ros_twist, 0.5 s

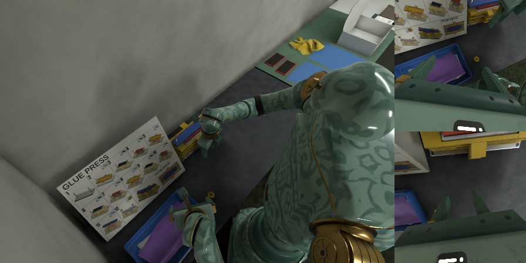R 389 -175 117, 1 -1 -100, -38 -92 0, 51. L 400 110 213, 27 -57 -78, -90 -44 1, 110. Base. Camera 315 383 992, 13 -59 -80, -98 -21 0

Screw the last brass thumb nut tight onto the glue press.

right_twist: {linear: {x: -0.026, y: 0.100, z: -0.025}, angular: {x: -0.01, y: 0.00, z: 1.64}}
right_gripper: {position: 0.051}
left_twist: {linear: {x: 0.000, y: 0.000, z: 0.000}, angular: {x: 0.00, y: 0.00, z: 0.00}}
left_gripper: {position: 0.110}
cmd_vel: {linear: {x: 0.000, y: 0.000}, angular: {z: 0.000}}
